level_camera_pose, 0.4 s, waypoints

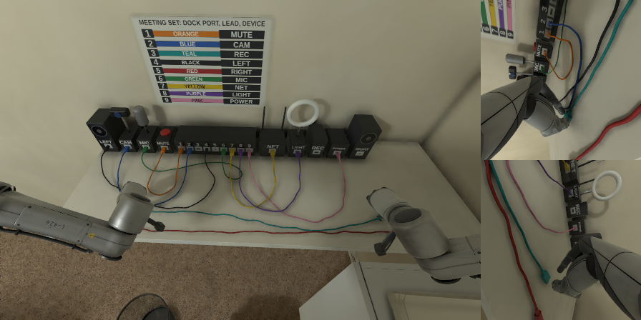R 446 588 330, 61 77 18, -29 0 96, 8, tips 16 33 134, 17 68 136, 7 47 80, -11 43 71. L -368 612 359, -65 76 0, -1 0 -100, 1, tips 16 -37 134, 17 -62 135, 7 -47 80, -11 -44 71. Base. Head 0 47. Camera 633, 0 73 68, 100 0 0
R611647333561577518471500596008t500500500i500500500m500500500r500500500 L408653340435576500499500400001t500500500i500500500m500500500r500500500 B500500500 E500500

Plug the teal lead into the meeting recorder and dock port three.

R611647333561577519471500596008m500499499r500500499 L408654336436577500499500400004t500502501i500496501m500500501
